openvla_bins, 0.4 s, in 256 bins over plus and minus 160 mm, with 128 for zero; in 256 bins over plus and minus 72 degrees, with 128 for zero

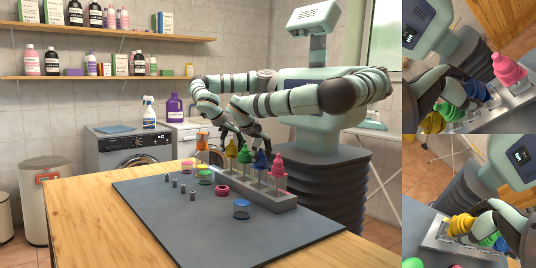R 117 56 1124, 0 98 19, 98 -3 20, 48, tips 13 8 105, 17 69 106, 3 68 105. L 203 83 987, -1 98 20, -79 11 -61, 45, tips 13 -10 104, 18 -67 105, 4 -67 105. Base. Camera 1284, 0 -98 -19

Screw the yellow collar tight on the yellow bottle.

129 128 128 128 155 133 98 129 135 127 128 125 127 128 129 127 128 127 128 128 145 131 144 127 147 131 129 115 130 128 121 129 128 128 128
